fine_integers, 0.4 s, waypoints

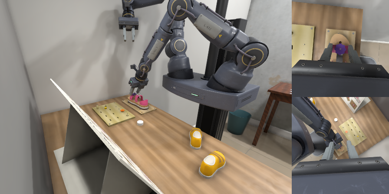R 333 -310 1184, 24 44 -87, 88 -48 0, 35. L 309 -298 861, 1 -50 -87, -100 -3 0, 42. Base. Camera 767 447 1173, -55 -75 -37, -81 59 2
33306,-30953,118357,-24071,-14366,-6499,3466,30872,-29799,86071,19549,-19017,5254,4247,0,0,0

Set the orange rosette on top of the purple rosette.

33320,-30989,118341,-24061,-14402,-6515,3466,33555,-28252,88840,19481,-19103,5145,4247,20,45,-3
